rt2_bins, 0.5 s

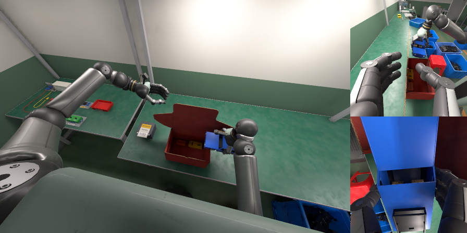R 476 -201 957, 20 2 -98, 98 0 20, 90, tips 0 -56 145, 23 51 147, 0 52 147, -23 52 147. L 557 171 1155, 1 -94 -34, -100 0 -1, 29, tips 0 24 145, 23 -23 147, 0 -23 146, -23 -23 146. Base. Head 12 52. Camera 128 17 1581, 60 13 -79, 21 -98 0

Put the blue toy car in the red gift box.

0 126 219 131 126 125 131 102 128 128 128 128 128 128 128 128 128 128 128 128 128 128 128 128 128 128 195 128 128 128 128 128 128 128 128 128 128 128 128 128 128 128 128 128
